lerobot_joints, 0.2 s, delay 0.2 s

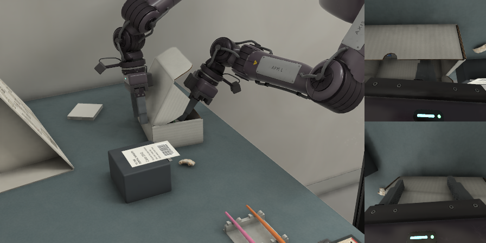R joints 82 -3 -129 31 -52 39 -50, 625 -49 62, -6 23 -97, 15 -96 -24, 90. L joints 31 12 -74 89 23 -79 54, 515 -30 60, 60 9 -79, -8 100 5, 0. Torso joints 799. Base. Camera 634 1098 614, -9 -89 -45, -99 12 -3
{"right_j1.pos": 82.4, "right_j2.pos": -2.8, "right_j3.pos": -129.1, "right_j4.pos": 31.1, "right_j5.pos": -51.6, "right_j6.pos": 39.3, "right_j7.pos": -50.2, "right_grip.pos": 82, "left_j1.pos": 30.9, "left_j2.pos": 12.1, "left_j3.pos": -74.1, "left_j4.pos": 88.6, "left_j5.pos": 23.4, "left_j6.pos": -79.2, "left_j7.pos": 53.6, "left_grip.pos": 0, "t1.pos": 799.4, "forward.pos": 0.0, "left.pos": 0.0, "turn_left.pos": 0.0}

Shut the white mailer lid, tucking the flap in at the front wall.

{"right_j1.pos": 82.4, "right_j2.pos": -2.7, "right_j3.pos": -129.0, "right_j4.pos": 31.2, "right_j5.pos": -51.6, "right_j6.pos": 39.2, "right_j7.pos": -50.1, "right_grip.pos": 82, "left_j1.pos": 39.1, "left_j2.pos": 14.5, "left_j3.pos": -84.3, "left_j4.pos": 99.7, "left_j5.pos": 17.6, "left_j6.pos": -88.5, "left_j7.pos": 44.8, "left_grip.pos": 0, "t1.pos": 799.4, "forward.pos": -0.1, "left.pos": 0.0, "turn_left.pos": 0.0}
